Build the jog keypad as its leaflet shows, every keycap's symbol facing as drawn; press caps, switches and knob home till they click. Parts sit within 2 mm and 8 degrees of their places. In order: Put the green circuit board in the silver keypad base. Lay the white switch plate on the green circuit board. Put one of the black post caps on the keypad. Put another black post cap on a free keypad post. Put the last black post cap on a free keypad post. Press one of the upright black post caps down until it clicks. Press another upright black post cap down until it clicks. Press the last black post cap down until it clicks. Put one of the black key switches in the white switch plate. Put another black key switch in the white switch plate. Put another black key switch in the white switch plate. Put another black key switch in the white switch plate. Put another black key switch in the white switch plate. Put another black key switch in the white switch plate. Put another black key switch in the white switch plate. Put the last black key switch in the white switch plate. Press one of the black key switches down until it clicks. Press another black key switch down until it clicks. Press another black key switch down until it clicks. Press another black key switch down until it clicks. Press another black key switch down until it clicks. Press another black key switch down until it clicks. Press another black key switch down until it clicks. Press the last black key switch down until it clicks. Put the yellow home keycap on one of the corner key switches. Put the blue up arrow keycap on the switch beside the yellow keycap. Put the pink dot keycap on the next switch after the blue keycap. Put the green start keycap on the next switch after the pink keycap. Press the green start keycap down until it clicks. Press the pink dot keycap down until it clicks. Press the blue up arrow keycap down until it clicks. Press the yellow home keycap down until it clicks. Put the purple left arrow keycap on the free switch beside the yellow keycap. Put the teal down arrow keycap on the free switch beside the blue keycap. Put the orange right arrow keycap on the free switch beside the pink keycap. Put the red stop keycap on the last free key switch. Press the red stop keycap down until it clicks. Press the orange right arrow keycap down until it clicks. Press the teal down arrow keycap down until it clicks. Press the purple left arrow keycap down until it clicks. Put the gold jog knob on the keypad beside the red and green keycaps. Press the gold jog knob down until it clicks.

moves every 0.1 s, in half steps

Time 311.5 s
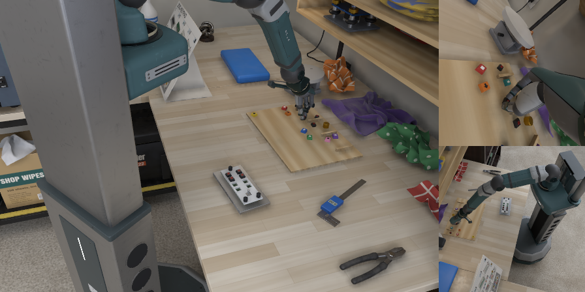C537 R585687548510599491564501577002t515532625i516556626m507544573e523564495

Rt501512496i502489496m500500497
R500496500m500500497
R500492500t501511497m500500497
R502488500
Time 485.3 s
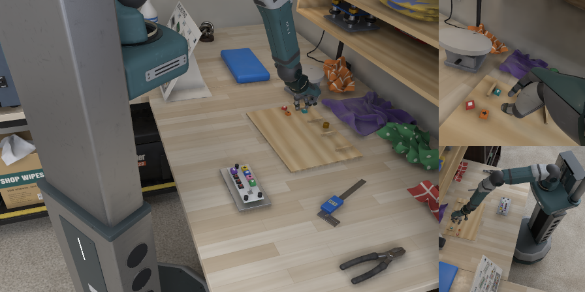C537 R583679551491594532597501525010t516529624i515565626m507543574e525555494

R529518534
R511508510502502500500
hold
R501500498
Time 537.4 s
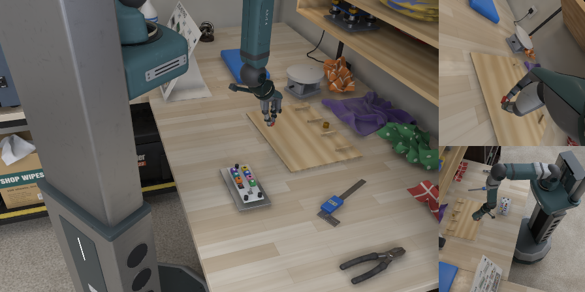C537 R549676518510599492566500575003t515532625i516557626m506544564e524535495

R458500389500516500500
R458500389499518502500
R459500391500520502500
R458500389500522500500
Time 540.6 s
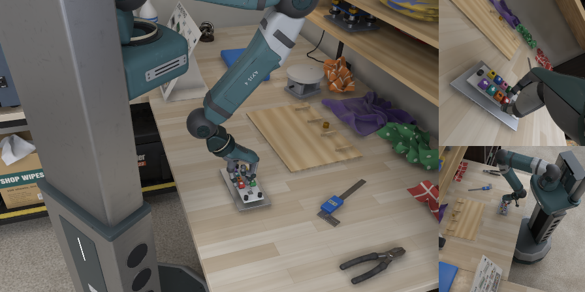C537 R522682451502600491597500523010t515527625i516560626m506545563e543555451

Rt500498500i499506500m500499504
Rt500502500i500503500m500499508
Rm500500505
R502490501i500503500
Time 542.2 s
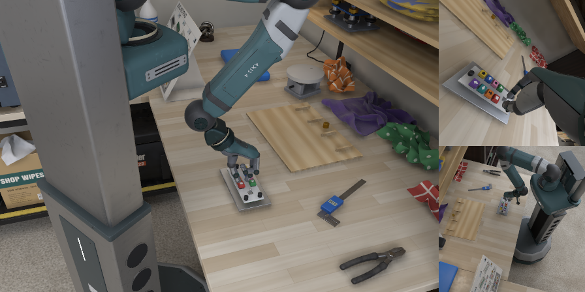C537 R522675447501600491598500518000t516536624i516558626m507544574e543549446

Rt500503500
Rt500506498i501493498m500500499
Rt499501500i500499500m499500500
R500502502502502500500t500505498i501494498m500500499
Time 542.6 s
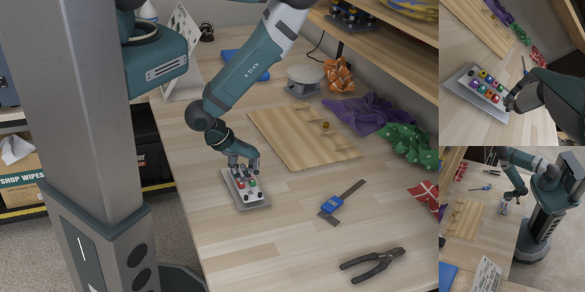C537 R522675447501600491598500518000t515539624i516554625m506544574e543549446

R499512513511510501500t501510497i502490496m500500497
R497524523517516502500t500498501i500502501m500500501
R498528519515512501500t500500501i500500501m500499500
R500526508506506501500t500501500i500499500m500500499
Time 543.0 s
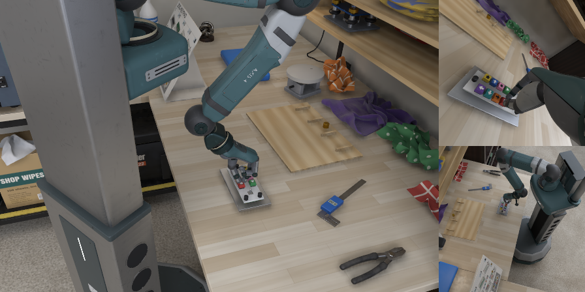C537 R522680451500600500600500510000t515539624i517553625m506543573e543553449

R500520500t500499500i499502500m500500501
R500514500
R500518500t500498501
R500518500i499503501
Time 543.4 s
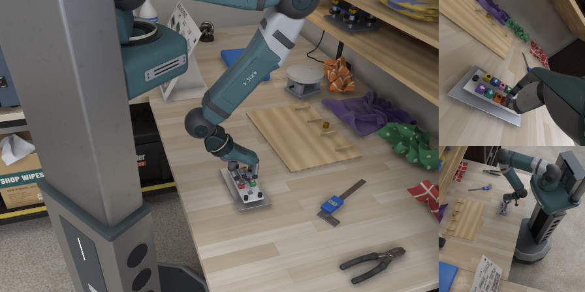C537 R522681451500600500600500509000t515539624i516554625m506543574e543555449

R498520500i500502501
Rt500502499i500498499m500500499
R500520500t501505498i501495498m500500497
Rt501504499i501496499
Rt501506498i501494498m500500497
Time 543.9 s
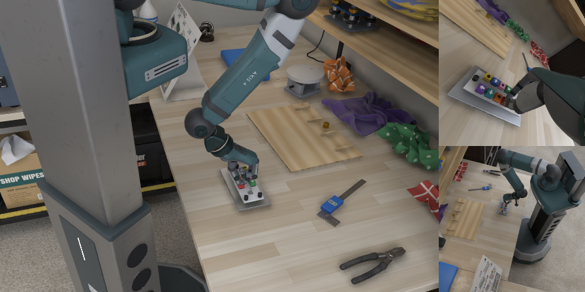C537 R522681451501600500600499509000t515539624i516554625m506543572e543555449

Rt501509497i502491497m500500497
R498516500m500500497
R498500500t501508497i501492497m500500497
R497486503499498502500m500500497
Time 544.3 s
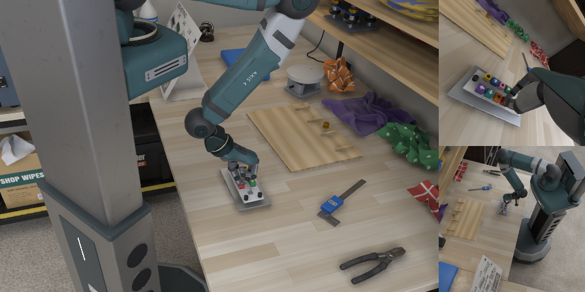C537 R522681451500600500600500509000t515540623i517553625m506544569e543555449

R493484520500490500500t501507498i501493497m500500497
R490490533500484500500t501505498i501495498m500500497
R491506529500486500500t501506498i501494498m500500497
R497518513
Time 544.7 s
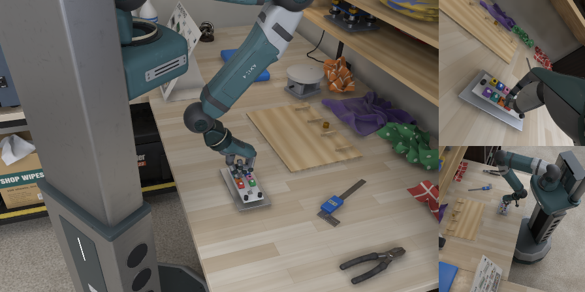C537 R520679455500600500599500517000t516541623i517552624m506544565e542554455

R500520502m500501498
R500516500
R500518500t500505499i500496499
R500520500
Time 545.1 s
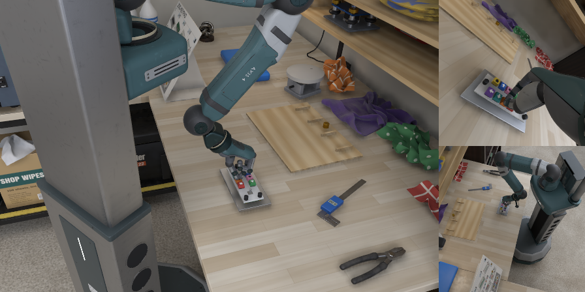C537 R520681456500600500598500517000t515540623i517551624m506545563e542555456

hold
Rt501504499i501498499
Rt500503499i500499499
Rt500502500i500501500m500500501
Rm500500502
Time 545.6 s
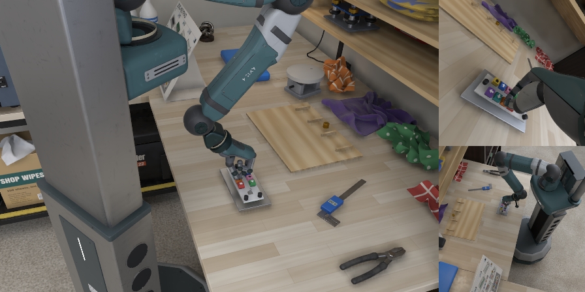C537 R520681456500600500598500517000t515540623i517551624m506545563e542555456

Rt501505499i501497499
R500518498t501505498i501496499m500500501
R500502500m500500499
R499486502m500500498
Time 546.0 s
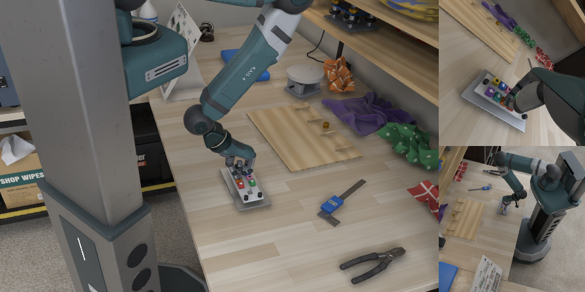C537 R520680456500600500598500518000t516541623i517552624m506545564e542555456

R494484518500492500500
R490492533500484500500t500497501i499503501m500499507
R491508529500486500500
R497518513i499503501
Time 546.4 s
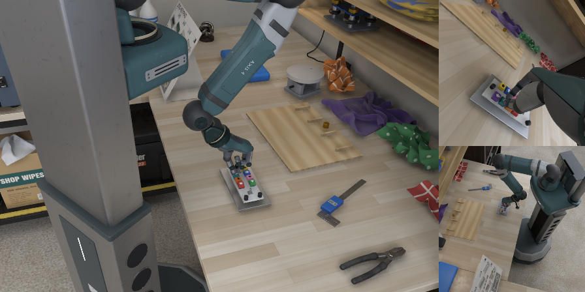C537 R519680461500600500597500525000t515539624i516554625m506544570e541554462

R500518502t500499501
R500514500m500500502
R500518500m500500504
R500520500i500502500m500500503
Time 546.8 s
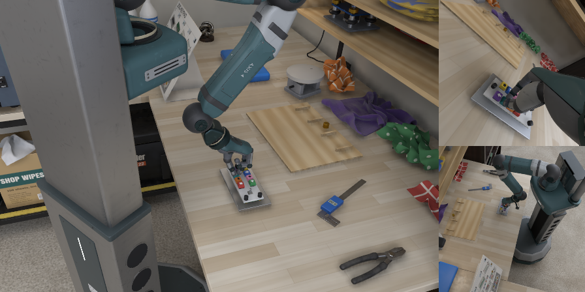C537 R519681461500600500597500525000t515539624i516554625m506543573e541555463

hold
hold
Rt500498500
Rt500499500i500502501
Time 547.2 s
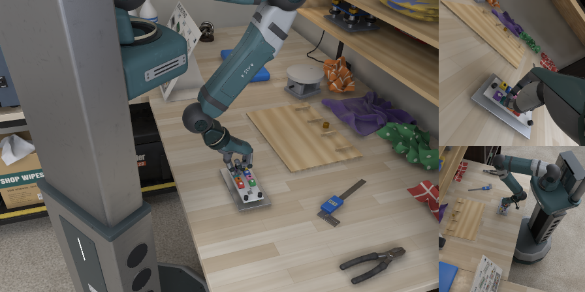C537 R519681461500600500597500525000t515539624i516555625m506544574e540555463

Rt500504499i500498499m500500499
Rt501508498i501494498m500500497
R500516500t501513496i502489496
R500500500t501514495i502488495m500500497
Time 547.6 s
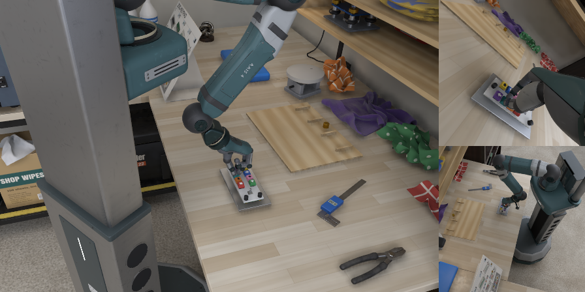C537 R518681461500600500597500525000t515541624i517554625m506544571e541555463

R501484504500498500500m500500497
R497482519500490500500t501511496i502489496m500500497
R490490533500484500500t501508497i501493497m500500497
R490508527500488500500m500500497
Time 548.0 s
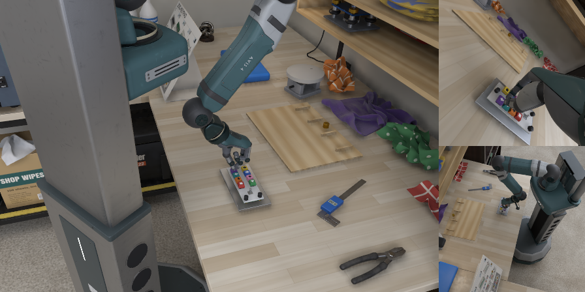C537 R517679465500600500595500532000t515543623i517553624m507544568e539553467

R497518513500494500500t501507498i501493498m500500497
R500520502i501494498m500500497
R500516500i501494498m500500497
R500518500t501505498i501496498m500500497
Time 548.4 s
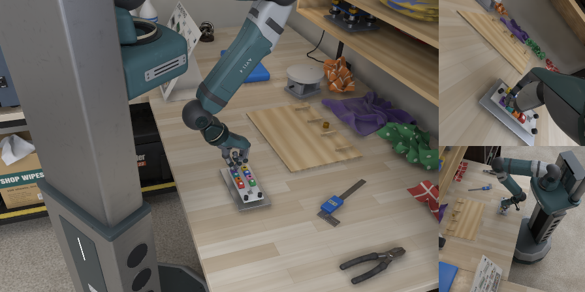C537 R517680466500600500594500533000t515543623i517552624m507544565e538555469

R500522500t501504499i501497499m500501498
Rt501503499
Rt501505498i501495498
Rt501507498i501493498
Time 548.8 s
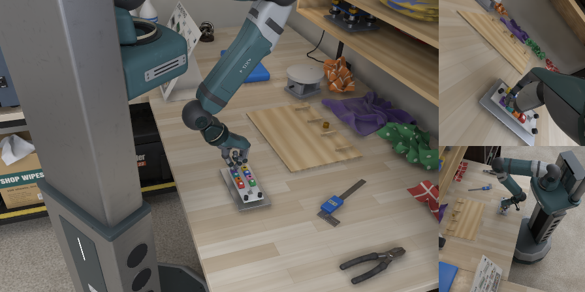C537 R517681466500600500594500533000t515543623i517553624m507545563e538555469

Ri501492498
R500520500t501508497i501492497
R500506500t501501499i500499499m500500502
R502492501t500488501i499512501m500498504
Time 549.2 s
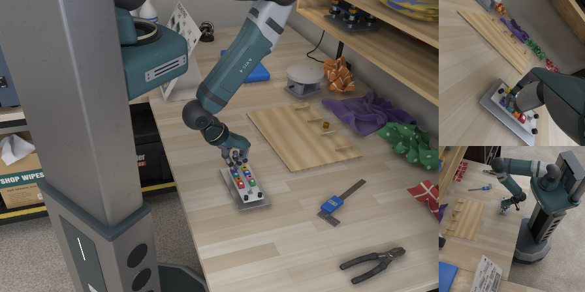C537 R517680466500600500594500533000t515542623i517553624m507545564e538555470

R513478509500498500500t500478502i498520502m500499509
R528468522498492499500i499519501m500499505
R559476545498486499500m500500503
R587490569495482497500t500494500m500500502
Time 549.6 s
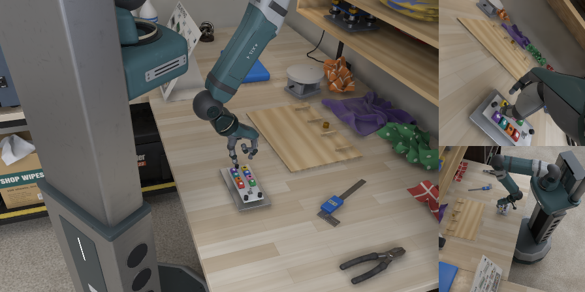C537 R526676472501600499592500540021t515522625i515573625m507544570e538546472

R602500580495480497500m499500504
R603500584495480497500
R603500584495482497500
R603500584495484497500m500500501
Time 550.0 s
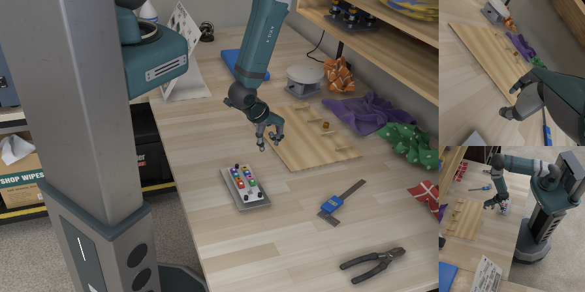C537 R547676489503600495586500552024t515520625i516574625m506543574e534536478

R603502584495484497500
R605502583495486497500
R603502584497486497500
R601502582497488495500
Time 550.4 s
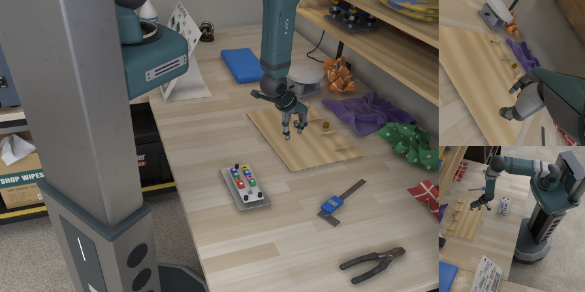C537 R569677506506599492580500560024t515520625i516574625m506543574e532536482

R601502582497488495500
R603502582497488495500
R603502582495488495500
R598504581497488497500
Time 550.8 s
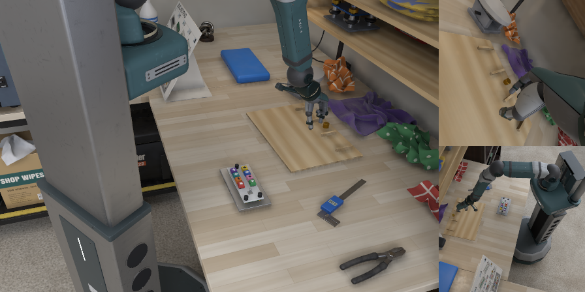C537 R590677522509599489574501567024t515520625i516574625m506543574e532545485

R588508573497490497500
R570514557499492496500
R539512532
R513506511
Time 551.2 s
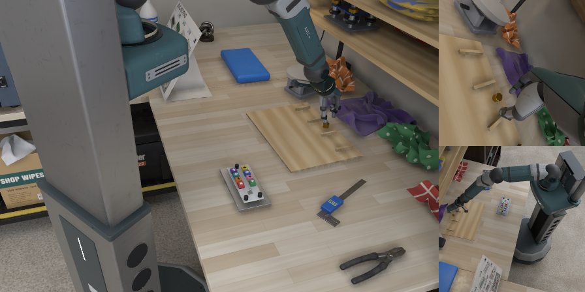C537 R602679532511599488572501570024t515520625i516574625m506543574e530559486

hold
R500502500
R500502500500500500500
hold
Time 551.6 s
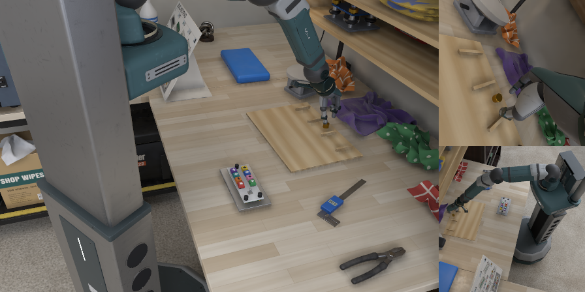C537 R602680532511599488572500570024t515520625i516574625m506543574e530559486

R498502500
R497516511500498500500
R495532520500496500500
R496538516
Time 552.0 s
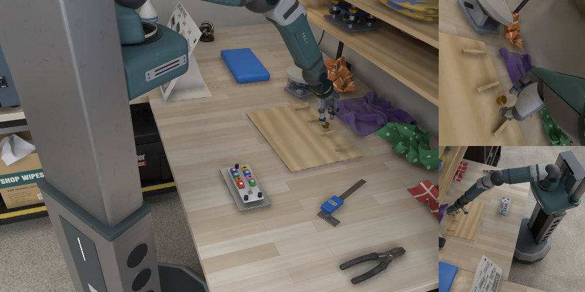C537 R602684534511599488571501571024t515520625i516574625m506543574e529564486

R498530507
R498518500
hold
hold
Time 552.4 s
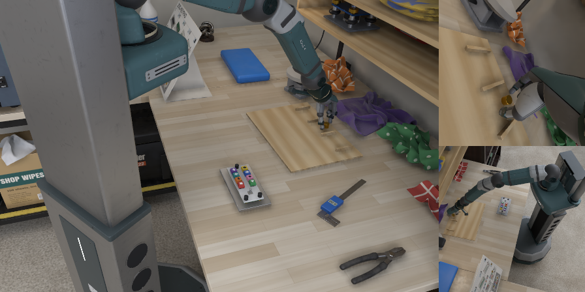C537 R601687535512599488570500571024t515520625i516574625m506543574e528569486

hold
Rt501506500i500496501
hold
Rt500506500
Rt500505500i500493500
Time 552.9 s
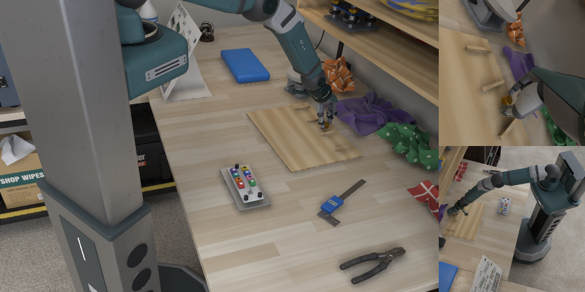C537 R601687535512599488570500571017t515525625i516570626m506543574e528569486

Rt500505500i500493500
Rt500505500i500493500
Rt500505500i500493500
Rt500505500i500492500
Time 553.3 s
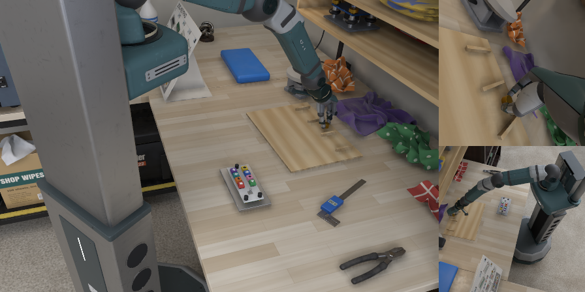C537 R601687535512599488570500571008t515530625i516564626m506543574e528569486

Rt500503499i500495498
Rt500509497i501490496m500500498
Rt501515495i502485494m500500497
Rt502517494i503485494
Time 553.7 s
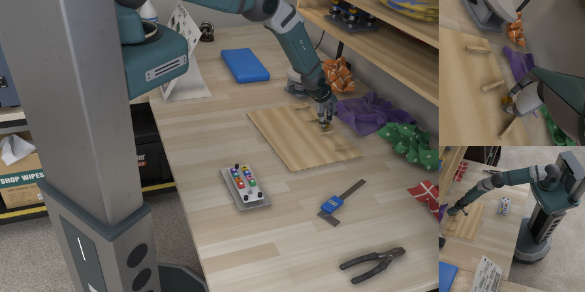C537 R601687535512599488570500571007t515530625i515561625m506544573e528569486

R500498500t502517495i503484495m500500497
R500496500m500500497
R500492500m500500497
R500490500m500500497
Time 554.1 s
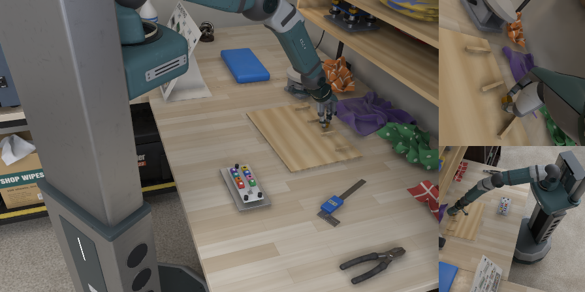C537 R601686535512599488570500571006t515531624i516561626m506544569e528568486

R500478498
R494462493i502484494m500500497
R479452474500502500500
R456454445500504500500m500500497
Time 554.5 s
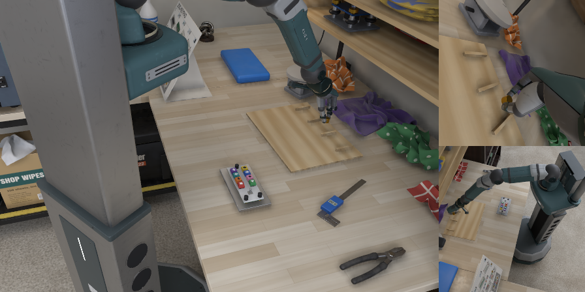C537 R600680533512599488571500571006t515531624i516561626m506544566e530558487

R437466421500506500500
R428482409500508500500m500501497
R425494405499508502500
R425500403499508502500
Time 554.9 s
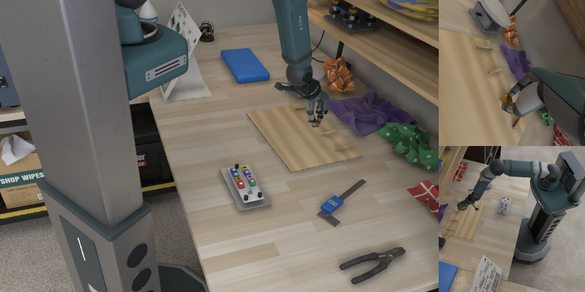C537 R586675516512599488574499567006t515531624i516561626m506545563e532541484

R425502403499510502500
R425502403498510500500
R425500403498510500500
R425500403500512500500
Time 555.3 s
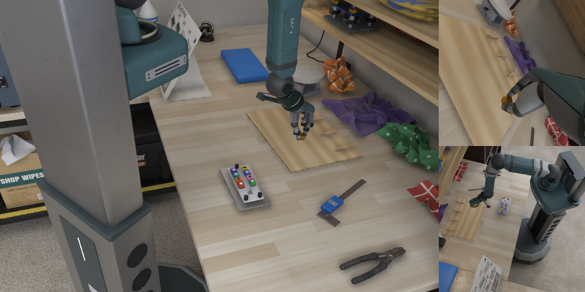C537 R570674497511599487578499562006t515531624i516561626m506545563e534535478

R425500403500514502500
R425502403499516502500
R427502403498516500500
R427502403498518500500
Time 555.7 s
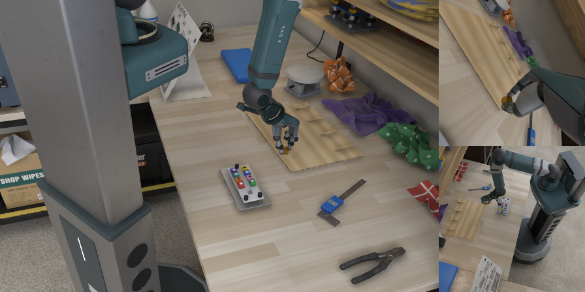C537 R554674478509599486585500553006t515531624i516561626m506545563e537534470

R425500403500520500500
R425500403500522500500
R427500405498524500500
R427502405498526500500
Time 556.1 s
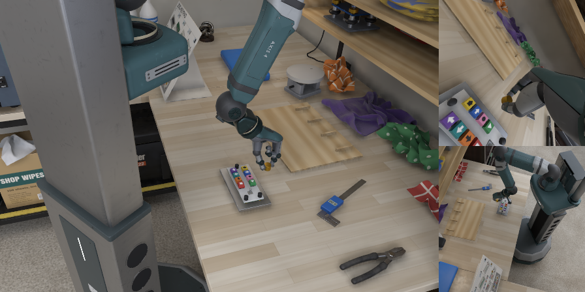C537 R539674459507599485592500540006t515531624i516561626m506545563e542539458

R439506418498526500500
R459512444500518500500t503516495
R478514468500510500500
R487512482498506500500
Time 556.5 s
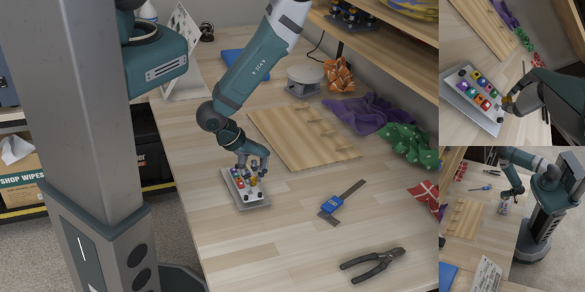C537 R529676447505599484596500527007t516531624i516561626m506545563e543547446

R493508489
R496504493
R499502496500502500500
hold
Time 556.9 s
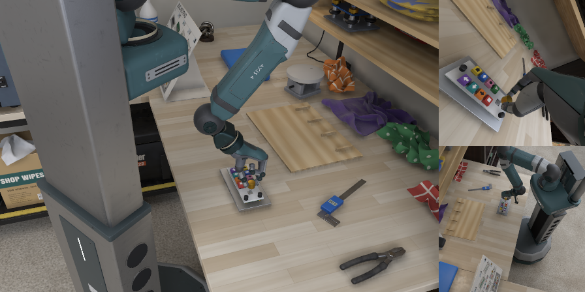C537 R528677445504599484597500526007t516531624i516560626m506545563e544548445

hold
hold
R499504502
R499510504500498500500
R499512502
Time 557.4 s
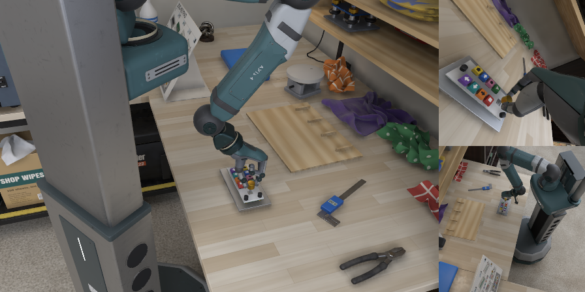C537 R528678446504599484597500526007t516531624i516560626m506545563e544549445

R500510500
R500510500
R500510500
R498510500
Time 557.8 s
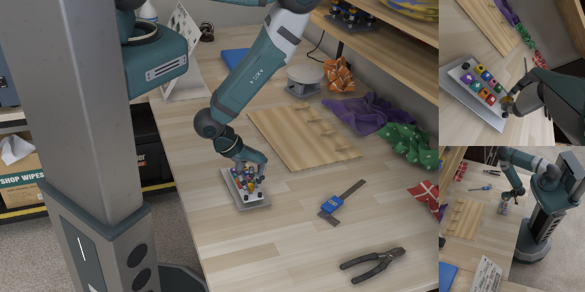C537 R528680446505599484597500526007t516531624i516560626m506545563e543551445

R500510500
R500508500
hold
hold
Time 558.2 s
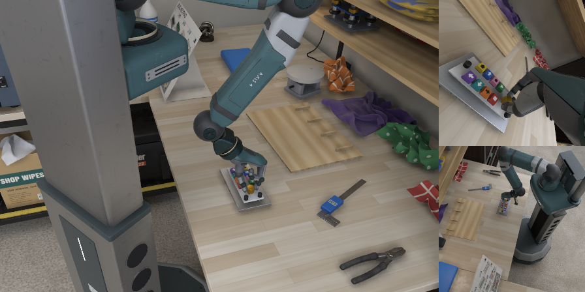C537 R528682446505599484597500526007t516531624i516560626m506545563e543553445

R500500500
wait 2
Rt501508498i501492498
Rt500501500i500499500
Rt500498500i500502500
Rt500496500i500504500
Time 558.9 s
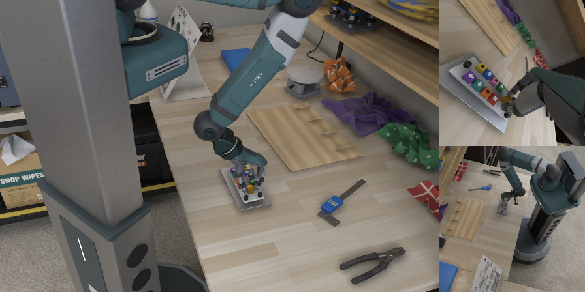C537 R528682446505599484597500526009t516529625i516562626m506545563e543553445

Rt500491499i500510499m500500502
Rt500491499i500510499m500497504
Rt499495500i499506500m500498508
Ri499502500m500499507
